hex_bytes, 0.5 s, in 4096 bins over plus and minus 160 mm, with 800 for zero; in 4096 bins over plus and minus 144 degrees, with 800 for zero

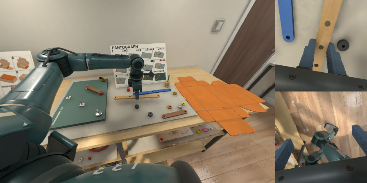R 482 315 -58, 0 100 0, 17 0 -99, 110. L -4 367 416, 1 100 1, 6 1 -100, 22. Base. Camera 427, 0 63 78, 100 0 0

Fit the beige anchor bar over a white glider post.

80080080080080080000026889B77480180288DE42800800800
